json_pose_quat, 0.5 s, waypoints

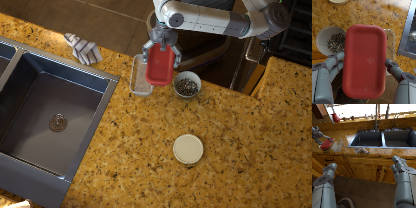R 501 -39 262, 47 76 -46, 83 -55 -6, 126, tips 0 -75 146, 12 74 147, -12 74 147. L 403 523 114, 24 30 -93, 86 -50 6, 92, tips 0 57 146, 12 -52 147, -12 -52 147. Camera 600 1027 1151, -10 -33 -94, -92 40 -4
{"right": {"position": [0.501, -0.039, 0.262], "rotation": [0.271, -0.759, -0.389, -0.446], "gripper": 0.126, "thumb": [0.000, -0.075, 0.146], "index": [0.012, 0.074, 0.147], "middle": [-0.012, 0.074, 0.147]}, "left": {"position": [0.403, 0.523, 0.114], "rotation": [0.070, -0.847, -0.495, -0.180], "gripper": 0.092, "thumb": [0.000, 0.057, 0.146], "index": [0.012, -0.052, 0.147], "middle": [-0.012, -0.052, 0.147]}}

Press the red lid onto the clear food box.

{"right": {"rotation": [0.272, -0.759, -0.389, -0.446]}, "left": {"position": [0.439, 0.526, 0.102], "rotation": [0.050, -0.841, -0.504, -0.189], "gripper": 0.077, "thumb": [0.000, 0.031, 0.145], "index": [0.012, -0.031, 0.146], "middle": [-0.012, -0.031, 0.146]}}
